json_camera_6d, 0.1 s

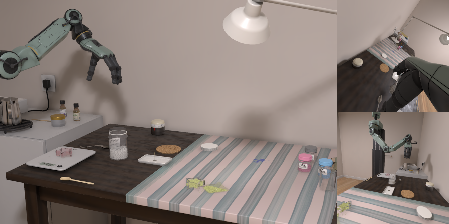R -259 -134 1909, 1 97 24, 91 9 -41, 115, tips 19 -13 148, 27 125 149, 5 126 150, -16 126 145. Camera 600, -1 -97 -24
{"arm": {"position": [-0.259, -0.134, 1.909], "rotation": [0.415, -0.224, 0.882, 0.910, 0.089, -0.405], "gripper": 0.115, "thumb": [0.019, -0.013, 0.148], "index": [0.027, 0.125, 0.149], "middle": [0.005, 0.126, 0.150], "ring": [-0.016, 0.126, 0.145]}}

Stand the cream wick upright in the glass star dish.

{"arm": {"position": [-0.259, -0.134, 1.909], "rotation": [0.415, -0.224, 0.882, 0.910, 0.089, -0.405], "gripper": 0.115, "thumb": [0.019, -0.013, 0.148], "index": [0.027, 0.125, 0.149], "middle": [0.005, 0.124, 0.150], "ring": [-0.016, 0.126, 0.145]}}
